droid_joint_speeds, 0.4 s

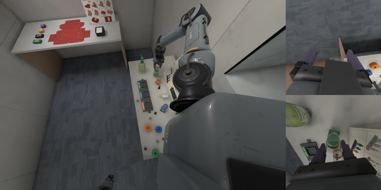R joints 55 99 -113 78 -34 14 -36, 141 -728 155, -1 0 -100, -93 -38 1, 49. L joints -20 2 -3 122 3 -102 1, 314 235 166, 0 0 -100, 0 -100 0, 94. Torso joints 615. Base. Head -80 66. Camera 170 -58 925, 7 -40 -91, -98 -18 0

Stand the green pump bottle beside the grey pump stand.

[-0.02, 0.01, 0.28, 0.45, -0.23, -0.37, -0.41, 0.52, 0.00, 0.00, 0.00, 0.00, 0.00, 0.00, 0.00, 0.00, 0.000, 0.000, 0.000, 0.000, 0.00, 0.00]
